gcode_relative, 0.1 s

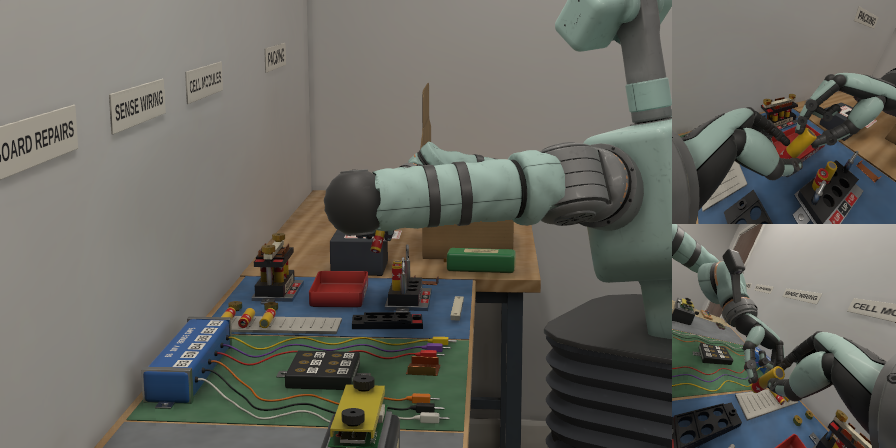R 547 52 171, -19 63 -75, 32 76 56, 5, tips 13 27 104, 13 53 105, 5 37 55. L 540 79 148, 20 -74 -64, -97 -26 0, 13, tips 13 -22 104, 13 -57 105, 6 -36 58. Base. Camera -609 1670 588, 60 -77 -21, -79 -61 -2

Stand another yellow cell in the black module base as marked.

T1 G91 G1 X1.5 Y-9.2 Z0.3 A-1.0 B-0.2 C0.0 S0.0
T2 G91 G1 X-1.9 Y9.6 Z6.8 A0.4 B0.1 C0.1 S15.5
T2 M100 (thumb) -0.1 1.0 0.0
T2 M100 (middle) 0.0 0.1 1.2
